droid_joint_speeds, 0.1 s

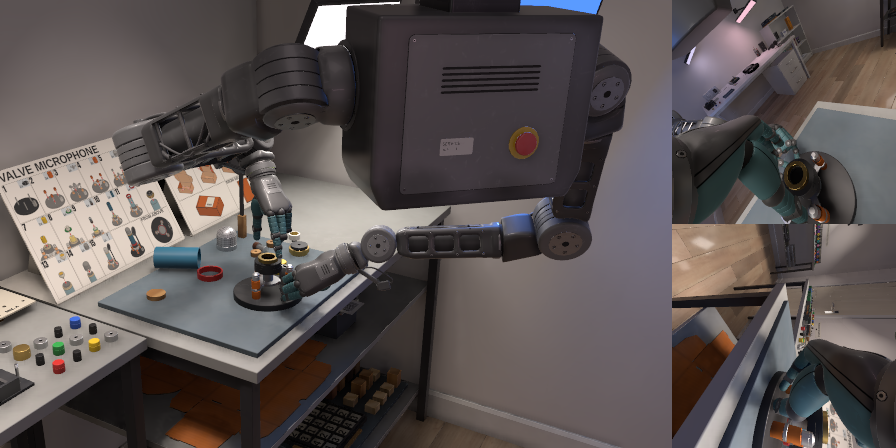R joints 16 16 -70 93 37 -24 -82, 357 167 37, 67 40 -62, -50 87 2, 5, tips 14 32 124, 15 61 125, 6 44 74, -10 40 66. L joints 54 41 -72 89 96 -101 -118, 419 200 134, 0 1 -100, 96 28 0, 67, tips 15 5 125, 19 -100 126, 6 -54 105, -10 -40 66. Torso joints 502. Base. Camera -975 498 738, 89 -28 -37, -29 -96 3

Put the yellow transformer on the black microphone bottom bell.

[0.00, 0.00, 0.00, 0.00, 0.00, 0.00, 0.00, 0.91, 0.000, 0.000, 0.000, 0.000, 0.000, 0.000, 0.000, 0.000, 0.000, 0.000, 0.000, 0.000, 0.00, 0.00, 0.00, 0.00, 0.00, 0.00, 0.00, 0.25, 0.000, 0.000, 0.000, 0.000, 0.000, 0.000, -0.007, 0.000, -0.015, 0.000, 0.000, 0.000, 0.000, 0.000, 0.000, 0.00]
